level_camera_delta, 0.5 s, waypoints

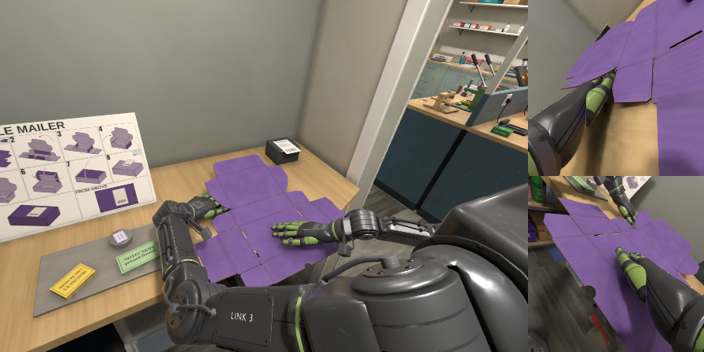R 170 621 480, -19 98 -4, -86 -14 50, 31, tips 56 104 74, 27 142 98, 4 157 98, -17 148 93, -40 123 85. L -132 631 602, 2 95 32, -49 29 -82, 29, tips 56 -104 75, 26 -141 100, 4 -154 101, -18 -145 97, -40 -120 88. Base. Camera 1454, 6 58 82, 100 -10 0

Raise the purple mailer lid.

R502513499498500496498t500500500i500502497m500495506r499494507l500500500 L500499501500500500501t500500500i501497494m500500501r500499500l500498497 B500500500
